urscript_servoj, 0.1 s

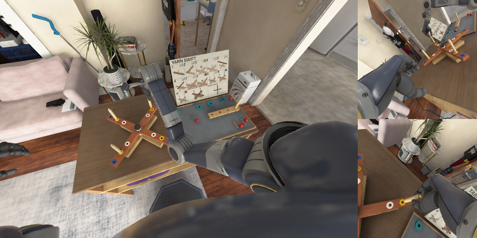R joints -34 47 19 78 -17 -86 1, 600 -13 191, -1 0 -100, 99 17 -1, 3, tips 15 33 124, 16 57 125, 7 45 63, -10 42 56, -22 42 51. L joints 97 64 -63 73 117 -94 -75, 382 472 244, 26 -31 -91, -58 70 -41, 56, tips 15 -11 125, 21 -82 126, 4 -82 125, -13 -83 122, -27 -84 109. Torso joints 673. Base. Head -19 56. Camera 101 -20 670, 53 -18 -83, -32 -95 0
servoj([-0.5849, 0.8259, 0.3399, 1.3573, -0.3012, -1.4938, 0.0197]) # right
rq_move(248) # right
set_thumb([0.015, 0.033, 0.124]) # right
set_index([0.016, 0.057, 0.125]) # right
set_middle([0.007, 0.045, 0.063]) # right
set_ring([-0.010, 0.042, 0.056]) # right
set_little([-0.022, 0.042, 0.051]) # right
servoj([1.7014, 1.1093, -1.0959, 1.2720, 2.0376, -1.6358, -1.3123]) # left
rq_move(106) # left
set_thumb([0.015, -0.011, 0.125]) # left
set_index([0.021, -0.082, 0.126]) # left
set_middle([0.004, -0.082, 0.125]) # left
set_ring([-0.013, -0.083, 0.122]) # left
set_little([-0.027, -0.084, 0.109]) # left
set_torso([0.673])
set_base([0.000, 0.000, 0.0000])
set_head([-0.3286, 0.9757])

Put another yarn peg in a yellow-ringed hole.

servoj([-0.5799, 0.8326, 0.3450, 1.3386, -0.2951, -1.4972, 0.0191]) # right
rq_move(255) # right
set_thumb([0.017, 0.047, 0.119]) # right
set_index([0.018, 0.043, 0.120]) # right
set_ring([-0.010, 0.041, 0.057]) # right
servoj([1.7006, 1.1095, -1.0959, 1.2707, 2.0375, -1.6359, -1.3128]) # left
set_index([0.021, -0.083, 0.126]) # left
set_base([0.000, 0.000, 0.0002])
set_head([-0.3272, 0.9747])
